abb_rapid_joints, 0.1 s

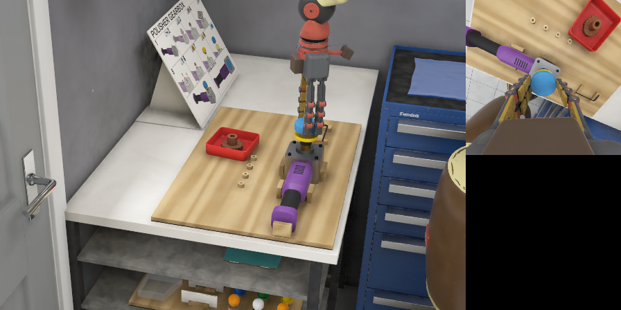R joints 11 2 30 104 0 44 -36, 503 -88 155, 0 0 -100, 43 -90 0, 57. Torso joints 261. Base. Camera 385 1549 943, 15 -87 -48, -98 -19 2
MoveAbsJ [10.6,2.0,29.7,104.5,-0.1,43.6,-36.1], vmax, fine, tool0;
g_MoveTo 56.7;
Set_torso [261.3];
Set_base [0.0,0.0,0.0];

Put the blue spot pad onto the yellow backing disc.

MoveAbsJ [10.6,2.3,30.0,104.5,-0.1,43.0,-36.1], vmax, fine, tool0;
g_MoveTo 43.0;
